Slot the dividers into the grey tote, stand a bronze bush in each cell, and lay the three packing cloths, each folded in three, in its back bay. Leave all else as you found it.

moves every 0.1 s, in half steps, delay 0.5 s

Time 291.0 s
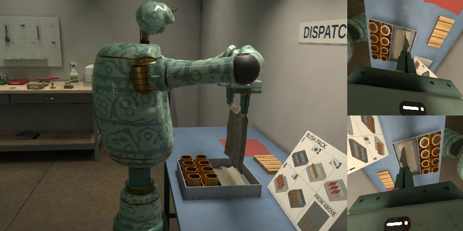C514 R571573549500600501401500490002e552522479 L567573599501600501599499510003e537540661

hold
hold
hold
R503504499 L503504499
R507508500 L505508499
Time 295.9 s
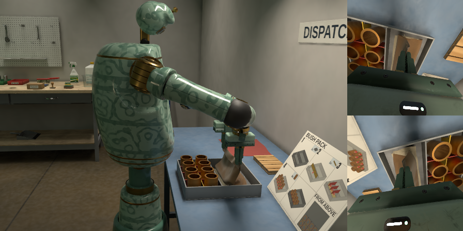C514 R570628548500600500401500490002e549557480 L564628597499600500599501510003e521582654

R529518502 L531516503
R527516502 L528516503
R521514501 L520512503
R513508501 L512508500
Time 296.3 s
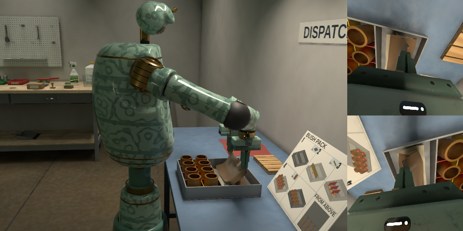C514 R577632549500600500401500490002e549560485 L572632598500600500599500510003e522583649

L506502501
L502500501
hold
hold
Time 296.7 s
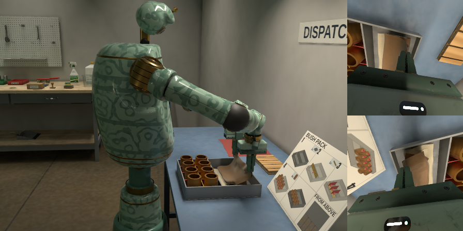C514 R583636549500600500401500490002e549562487 L577636599499600500599501510003e523583646

R497496501 L496494500
R493490500 L492490498e495504501
R487482499 L487484499
R482478498499500502500 L482478498
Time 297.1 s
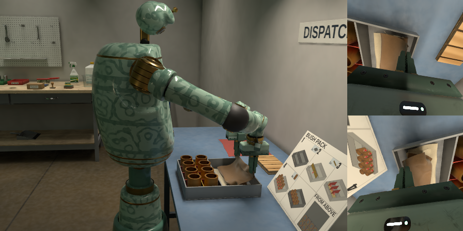C514 R584637549500600500401500490002e549562489 L579637599500600500599500510003e524582645

R479474499 L479474499
R478472498 L478472498
R479470496 L478470498
R476472497 L478470498
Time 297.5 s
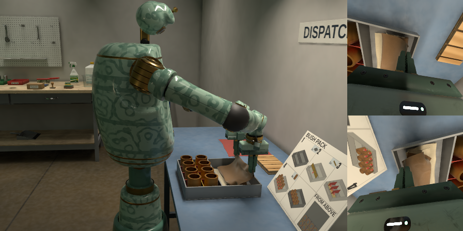C514 R584636549501600500401501490002e549562488 L578636599500600500599500510003e523583645

R475472499499502502500 L476472497
R476472497 L475474499
R475474499 L475474499
R473476498 L473476498
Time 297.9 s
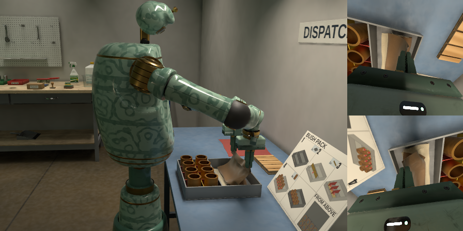C514 R579630549500600500401500489002e550559485 L574630599501600500599499511003e522582648

R472476497 L472476497
R471476498 L472476497
R472476499 L473478498
R473478498 L472478497
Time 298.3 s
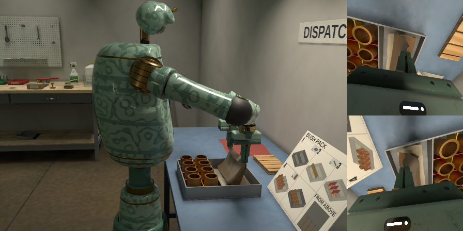C514 R574624548500600500400500490002e550556482 L569624598501600500599499511003e523580652

R472478497 L472476497
R472478497 L472476497
R473478498 L473478498e502490508
R475480499 L475480499
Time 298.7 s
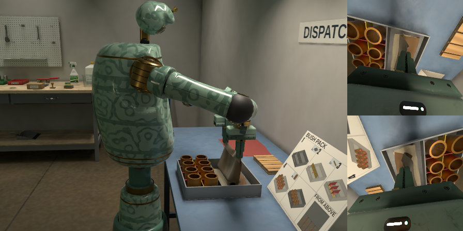C514 R569619548500600500400500490002e550553480 L563619598501600500599499511003e523578656

R480484497 L482486498
R488490497 L487490499
R494494499
R497498501
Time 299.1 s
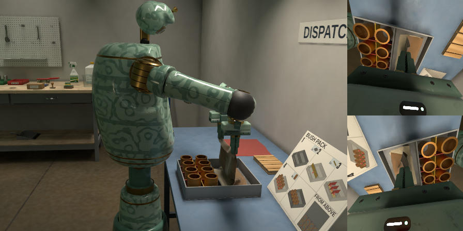C514 R563615547500600500400500490002e550549477 L558615597501600500599499510003e524575659

hold
hold
hold
hold
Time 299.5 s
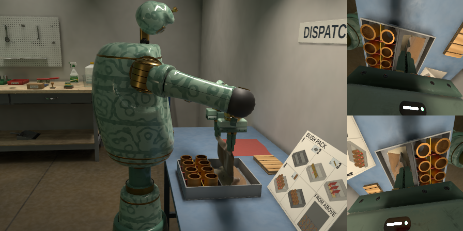C514 R559612547499600500400499490002e550547476 L554612597501600500599499510003e524573660

hold
hold
R504496500 L503496499
R509490501 L507490500
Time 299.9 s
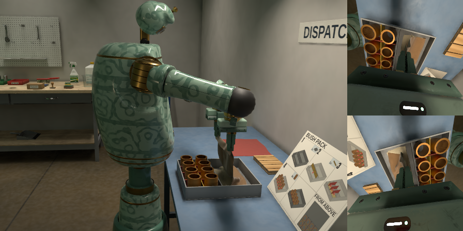C514 R559612547499600499400499490002e550547476 L554612597500600500599500510003e524573660

R513484501 L515484502
R518480502501500498500 L521480504
R524476503 L524478503500502500500
R525476501 L524476503
R525476501 L524476503
R525474501 L526474504
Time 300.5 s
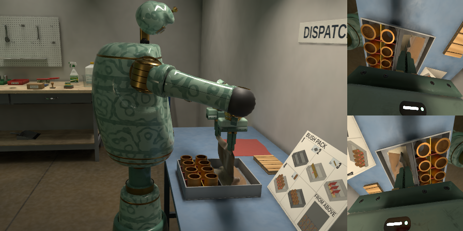C514 R560611547499600499400499490002e550547476 L555611597500600500599500510003e525572660

R524474503 L526474504
R524474503 L525474501
R524474503 L525474501e513486489
R524474503 L524474503
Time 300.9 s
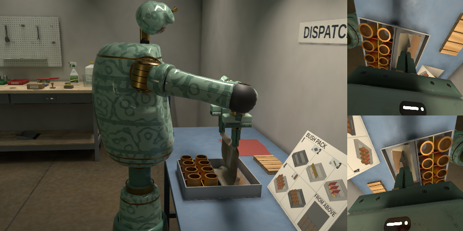C514 R565607548500600500400500490002e551544477 L560607597500600500600500510003e527569659

R524472503 L524472503500500500500
R522472502 L521472504
R521470501501500498500 L518470502
R518468502 L518470502
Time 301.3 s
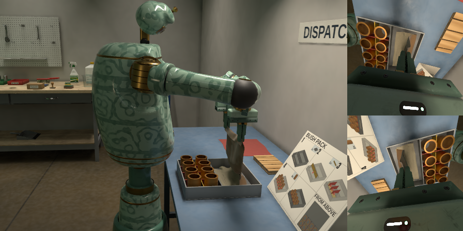C514 R570601548500600500400500490002e552540478 L565601598500600500600500510003e530564658

R516468500 L518468502
R513470501 L515470502
R509470501 L509470501
R503472502 L503472499
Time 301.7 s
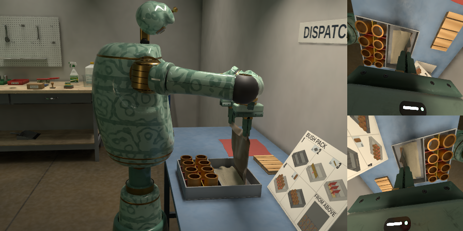C514 R576596549500600500401500490002e553537480 L570596598500600500600500510003e533560657

R497476501e500494500 L497478501
R496484500e500498500 L497484501
L497492501
hold
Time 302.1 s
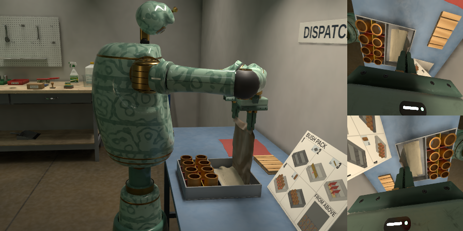C514 R579589549501600500401501490002e553533481 L574589599500600500600500510003e536555656

hold
hold
hold
hold
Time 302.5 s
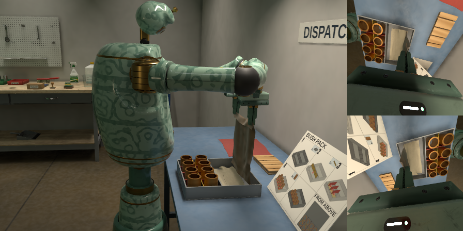C514 R579585549501600501401501490002e553531481 L574585599500600500600500510003e537551657

hold
hold
hold
hold
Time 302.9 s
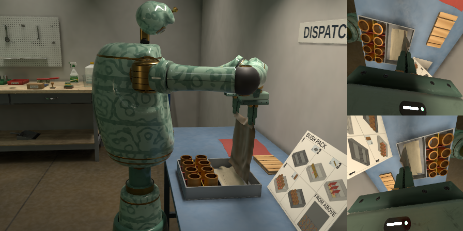C514 R580585549501600500401501490002e553531481 L574584599500600500600500510003e537550657

hold
hold
hold
R498502499 L498502499
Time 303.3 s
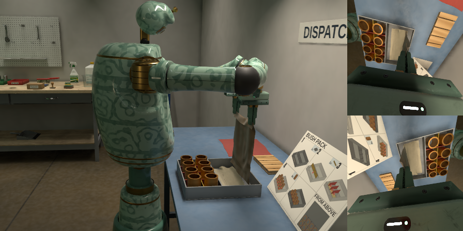C514 R580585549501600500401501490002e553531481 L574584599500600500600500510003e537550657

R498508499 L498508499
R498516499499500502500 L498516499
R498522499 L497522501e496524495
R496524500 L496524500e493526496
R491522499 L491524499500498500500e494522499
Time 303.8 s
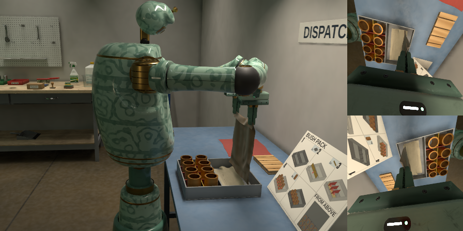C514 R580585549501600500401501490002e553531481 L574584599500600500600500510003e537550657

R485518498 L485520498e493516503
R479516496 L478516498e491514506
R475512499 L475512499
R473512498 L472510497
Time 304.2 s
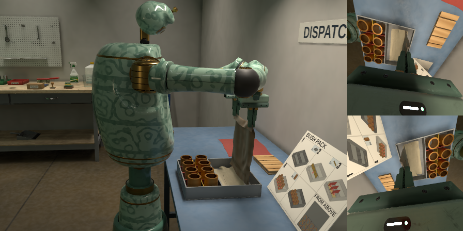C514 R579588549500600500401500490002e554533481 L574588599500600500600500510003e536553656

R472512497 L471512498
R472512497 L473512498
R473514498 L473512498
R475514499 L476514497
